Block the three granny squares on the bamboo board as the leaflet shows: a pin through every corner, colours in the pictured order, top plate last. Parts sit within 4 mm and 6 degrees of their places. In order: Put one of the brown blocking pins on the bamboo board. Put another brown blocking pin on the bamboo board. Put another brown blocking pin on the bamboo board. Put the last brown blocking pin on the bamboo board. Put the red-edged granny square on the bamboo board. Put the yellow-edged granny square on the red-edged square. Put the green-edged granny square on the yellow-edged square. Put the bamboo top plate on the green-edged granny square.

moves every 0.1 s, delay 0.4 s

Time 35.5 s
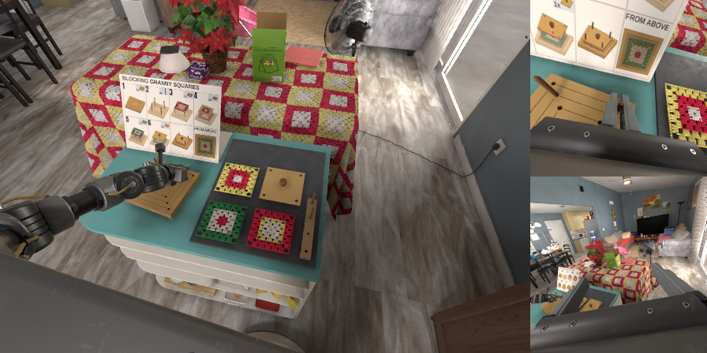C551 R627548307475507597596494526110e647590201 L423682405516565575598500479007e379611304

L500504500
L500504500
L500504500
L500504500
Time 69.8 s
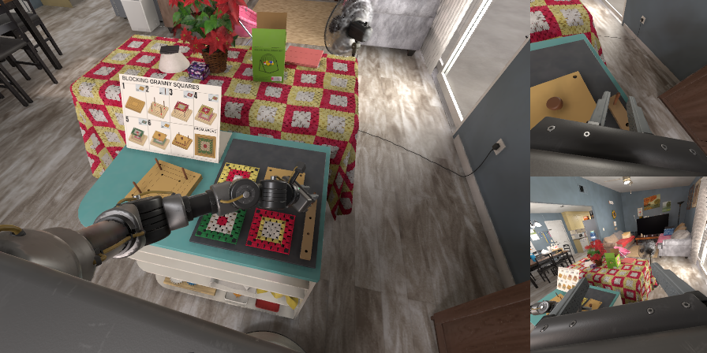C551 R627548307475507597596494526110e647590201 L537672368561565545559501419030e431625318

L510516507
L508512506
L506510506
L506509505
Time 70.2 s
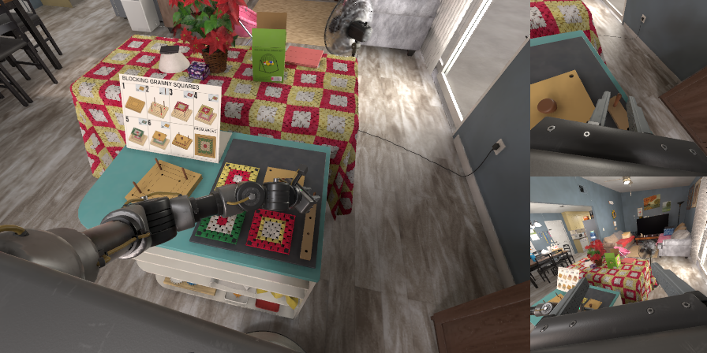C551 R627548307475507597596494525110e647590201 L540679371561565545559501419030e438625317

L504506503
hold
hold
L499500499500500500470
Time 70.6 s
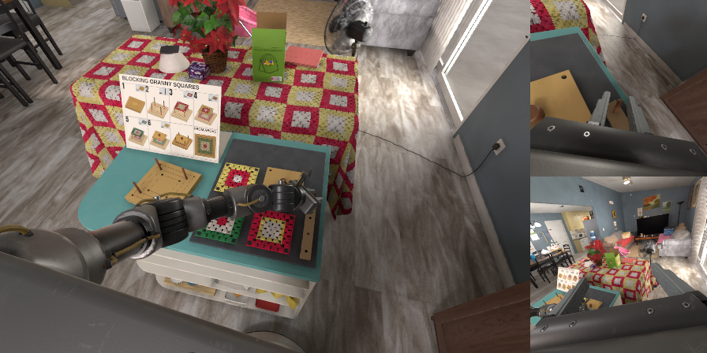C551 R627548307475507597596494526110e647590201 L543683373561565545559501419030e442625317

hold
hold
hold
hold
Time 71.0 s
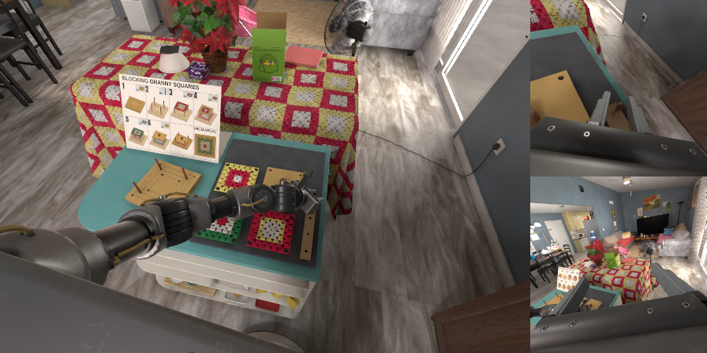C551 R627548307475507597596494526110e647590201 L544685374561565545559501419030e444625317

hold
hold
hold
L500494500
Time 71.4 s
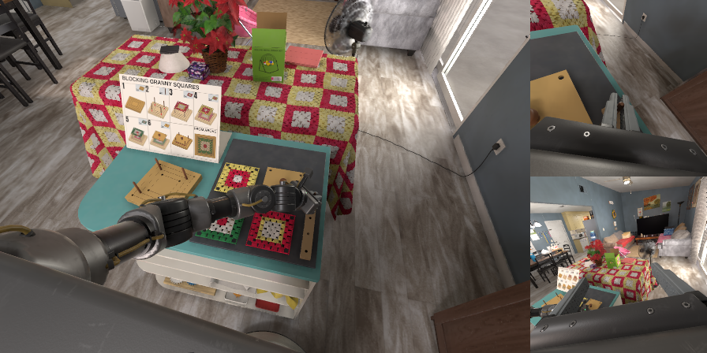C551 R627548307475507597596494526110e647590201 L544685374561565545559501419007e444625317

L500488500e496500500
L500484501
L499484500
L495477501500497499500
L487471501500493500500
L470475502500490500500
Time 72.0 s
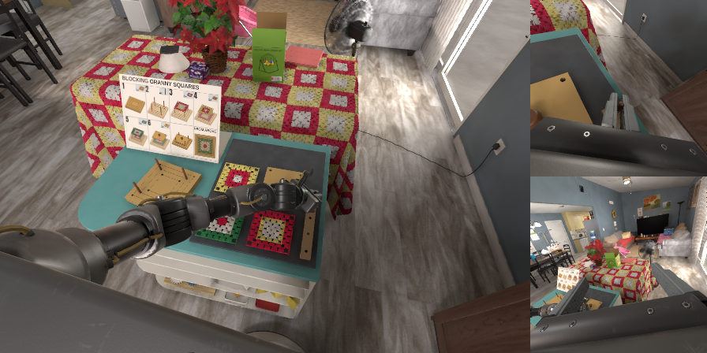C551 R627548307475507597596494526110e647590201 L544681374561565545559501419007e443625317

L454483501500489500500
L442492502500489500500
L439497502500489500500e452503486
L439501502500490500500e453502484
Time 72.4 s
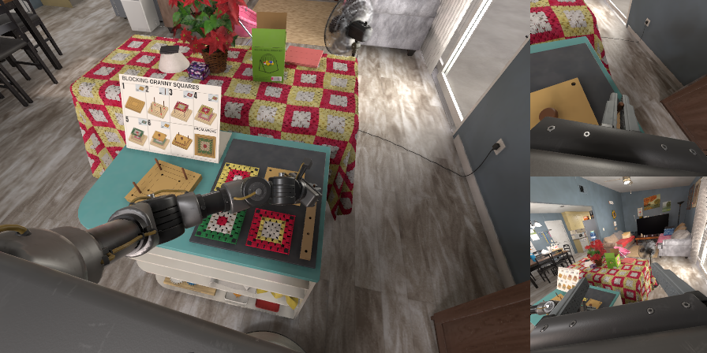C551 R627548307475507597596494526110e647590201 L539671374558565550565501424007e436625318

L440501501500490500500
L440500502500490500500
L440500501500489500500
L439500502500489500500
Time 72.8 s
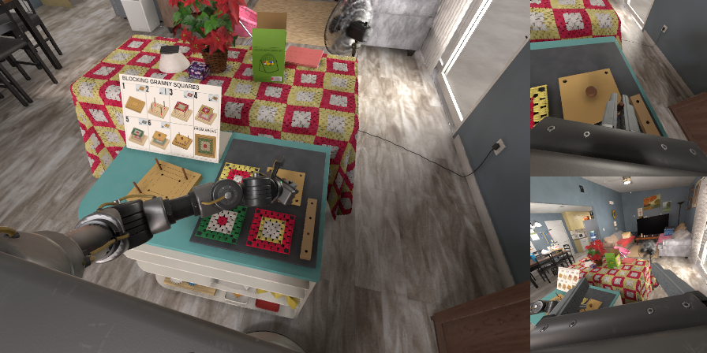C551 R627548307475507597596494526110e647590201 L518670375550565557575500434007e422626315

L440501501500490500500
L440500502500490500500
L440500501500490500500
L440500501500490500500
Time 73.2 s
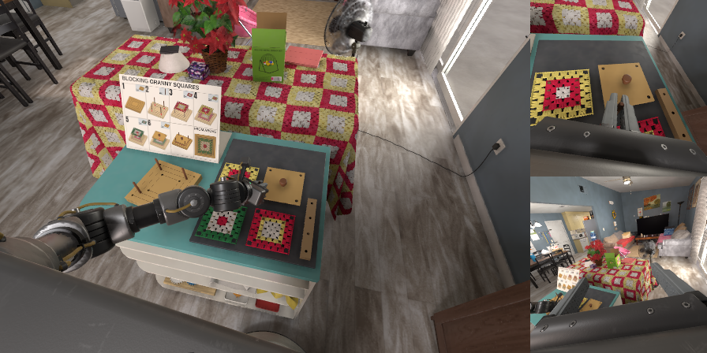C551 R627548307475507597596494526110e647590201 L494669375542565564584500445007e403624309

L439500501501489500500
L440500501501489500500
L440501501500490500500
L440500501500490500500
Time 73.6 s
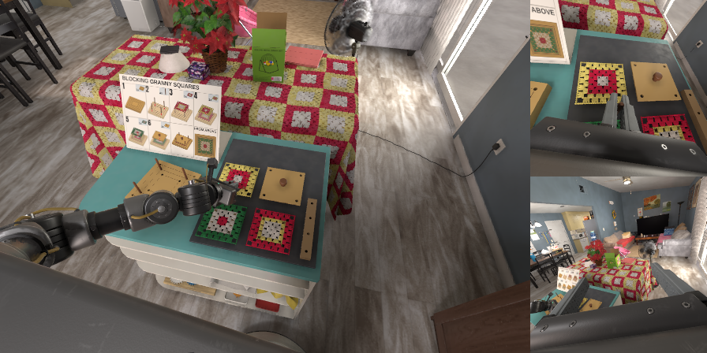C551 R627548307475507597596494526110e647590201 L466669376531565569591500459007e382617301

L440500500500490500500
L439501500500489501500
L440502501500490501500
L448510501500491500500
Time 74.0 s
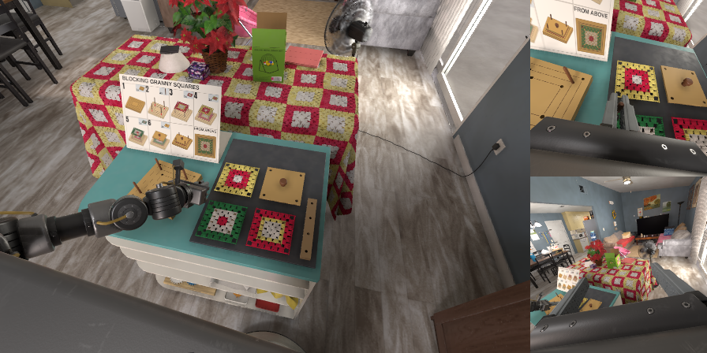C551 R627548307475507597596494526110e647590201 L445669376523564573596500471007e373610296

L459518500500493500500
L475522500500495500500
L489519500
L498512500
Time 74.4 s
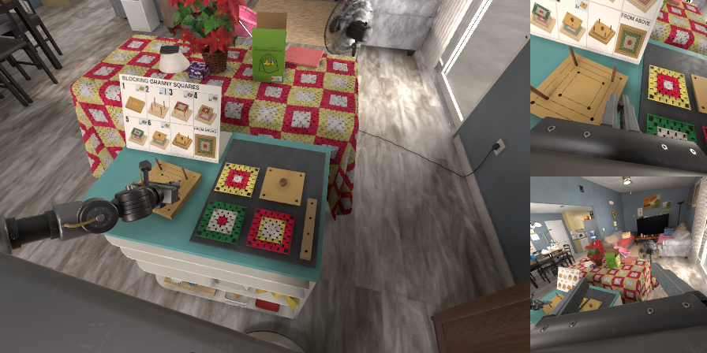C551 R627548307475507597596494526110e647590201 L421670376512564576599500484007e362600291

hold
hold
hold
hold
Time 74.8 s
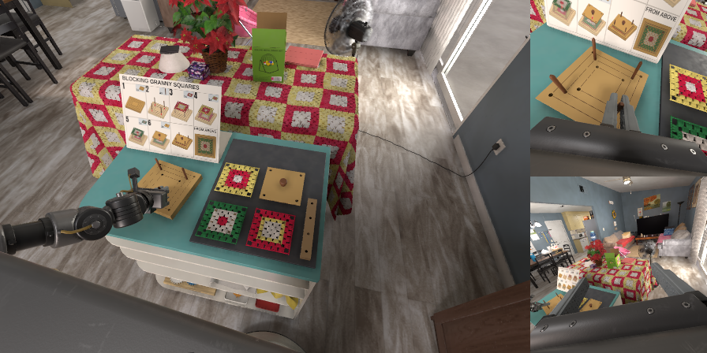C551 R627548307475507597596494526110e647590201 L412678376508564576600500490007e362601288

L499502500
L499504500
L500505499
L501505499
L500506500
L500506500
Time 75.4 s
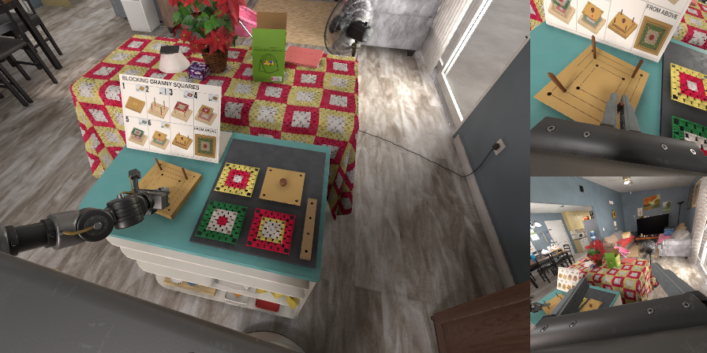C551 R627548307475507597596494526110e647590201 L412679376508564576600500490007e362602288

L500505500
L500505500
L500506500
L500506500
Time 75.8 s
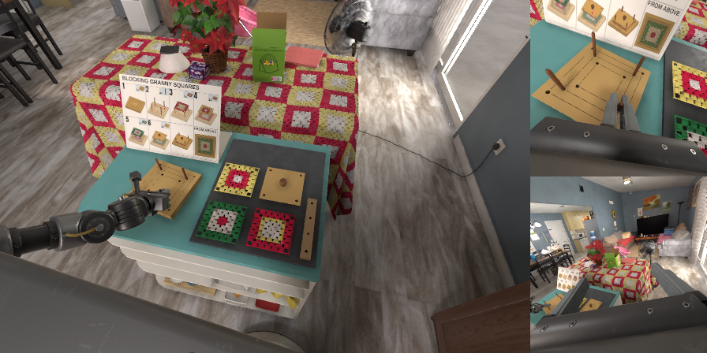C551 R627548307475507597596494526110e647590201 L412681376508564576600500490007e363603288

L500505500
L500505500
L500505500
L500504500
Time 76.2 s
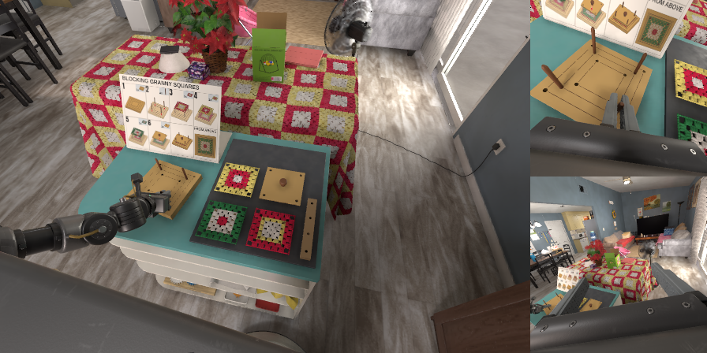C551 R627548307475507597596494526110e647590201 L412683376508564576600500490007e364605288

L500502500
hold
hold
L500501500500500500523
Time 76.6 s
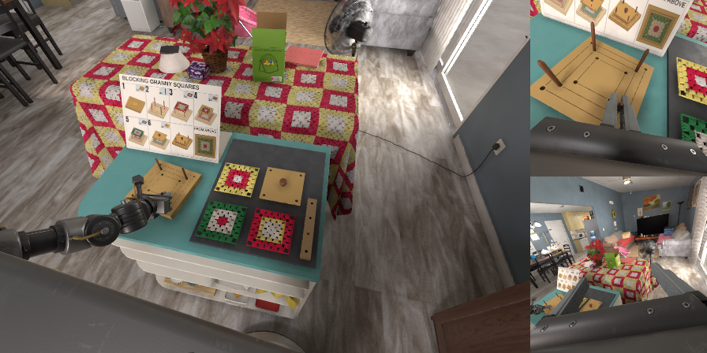C551 R627548307475507597596494526110e647590201 L412685376508564576600500490007e365606288

hold
hold
hold
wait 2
L499494497
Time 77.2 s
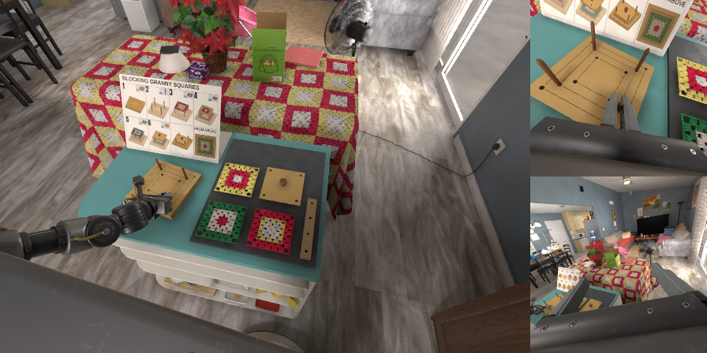C551 R627548307475507597596494526110e647590201 L412686376508564576600500490011e365606288

L499485491
L498474483
L498464476
L503463475500499498489
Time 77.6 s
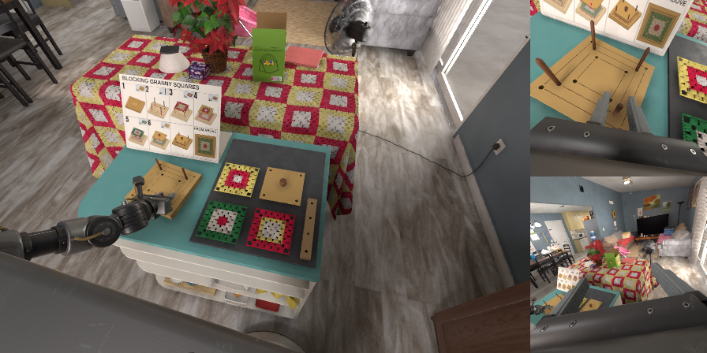C551 R627548307475507597596494526110e647590201 L412686376508564576600500490030e365606288

L511472475499497496500
L522484477499493492500
L531495479498490487500
L537502480498489485500
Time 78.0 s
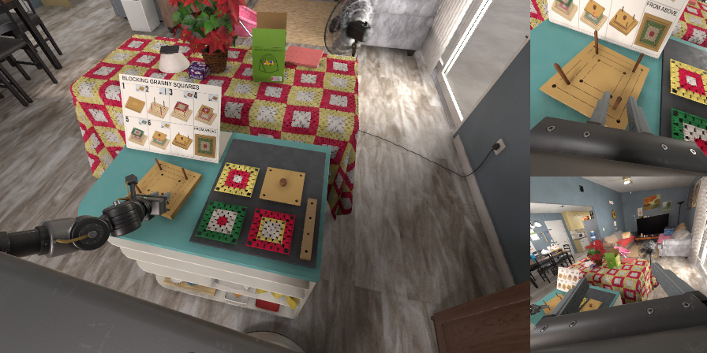C551 R627548307475507597596494526110e647590201 L412676370507564576600500490030e359599285

L539505480498488484500
L540506480498488484500
L540505480498488484500
L540505480498488485500
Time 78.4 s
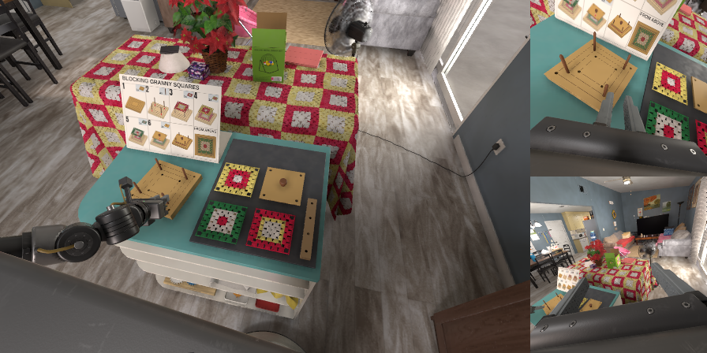C551 R627548307475507597596494526110e647590201 L421669360508565576599486501019e359600282

L540505479498488485500
L540505480498488484500
L540505480498488484500
L540505480499488484500
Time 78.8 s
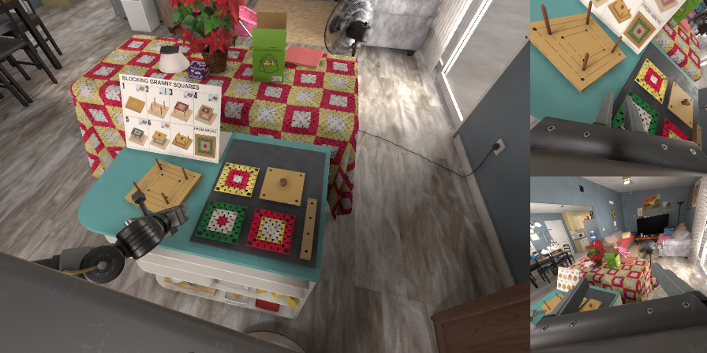C551 R627548307475507597596494526110e647590201 L435670353510565575593468515019e366613277

L540505480498488485500
L540505480498488485500
L540504480498488485500
L540505480498488485500
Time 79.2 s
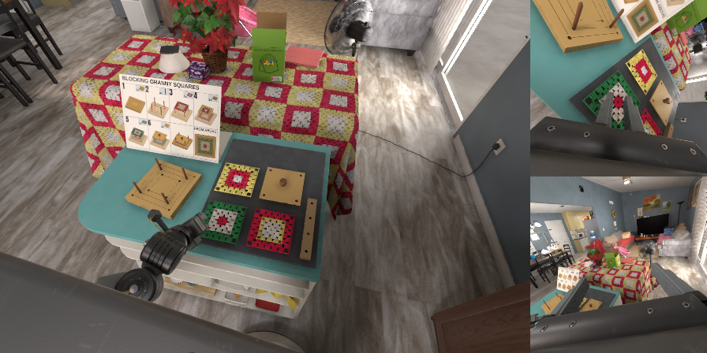C551 R627548307475507597596494526110e647590201 L453672344512565575578447533019e387633264

L540505480498488484500
L540505480498488484500e540510480
L540505480498488484500
L538506482498489485500
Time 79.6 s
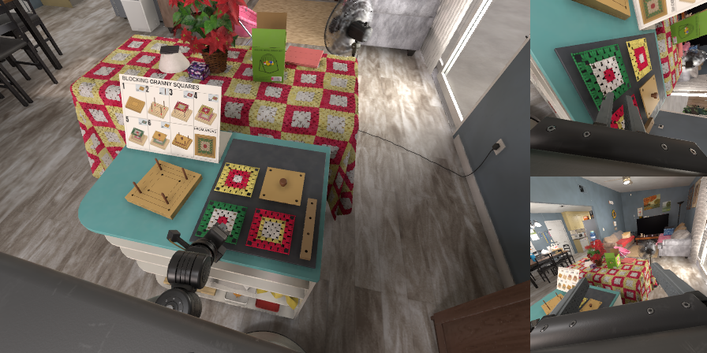C551 R627548307475507597596494526110e647590201 L469674335514564575559434546019e407643253

L535509484498489485500
L530515489499490487500
L525522495499493490500
L517524500499497495500
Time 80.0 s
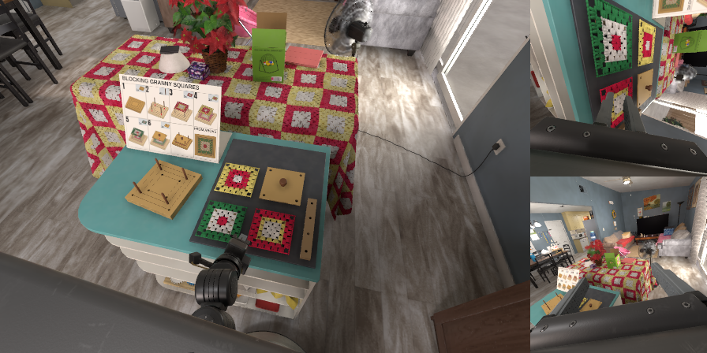C551 R627548307475507597596494525110e647590201 L485676327515563576534425556019e423646245

L510522504499499498500
L504515504
hold
hold
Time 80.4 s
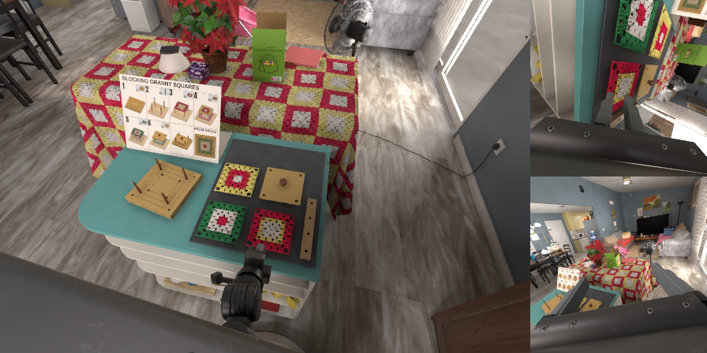C551 R627548307475507597596494526110e647590201 L497683324516562577514422561019e431647243

L499500500
hold
hold
L500502501
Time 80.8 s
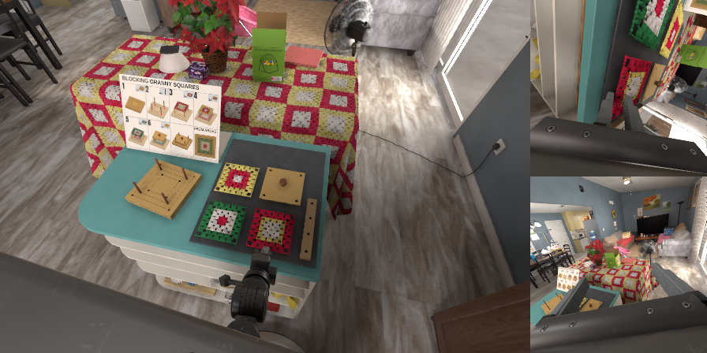C551 R627548307475507597596494526110e647590201 L499688325516562576513422561019e432647244

L501503503
L501504504
L502503504
L501504503
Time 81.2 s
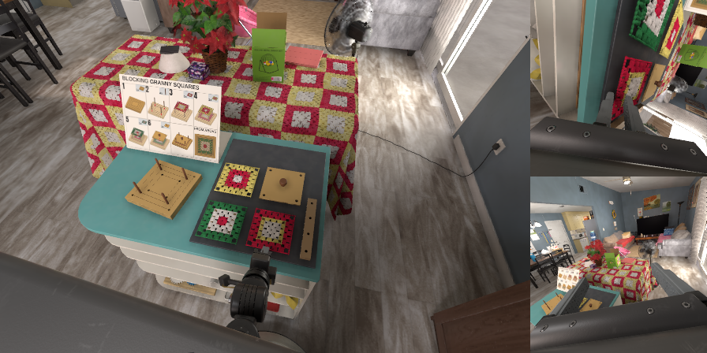C551 R627548307475507597596494526110e647590201 L499689325516563576514422561019e432647244

L501504503500501500500
L501504503
L501504504
L501505502
